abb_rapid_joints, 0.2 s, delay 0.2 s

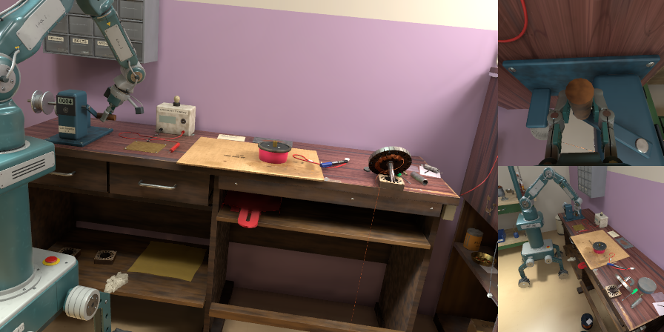R joints 14 41 101 36 55 -136, 514 -24 82, -5 50 -86, -99 -11 -1, 21. Base. Camera -860 -819 435, 94 18 -31, 21 -97 9
MoveAbsJ [13.9,41.4,100.7,35.5,54.5,-135.7], vmax, fine, tool0;
g_MoveTo 21.3;
Set_base [0.0,0.0,0.0];

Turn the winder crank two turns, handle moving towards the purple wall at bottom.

MoveAbsJ [13.4,36.4,98.2,32.6,60.6,-130.3], vmax, fine, tool0;
g_MoveTo 0.0;
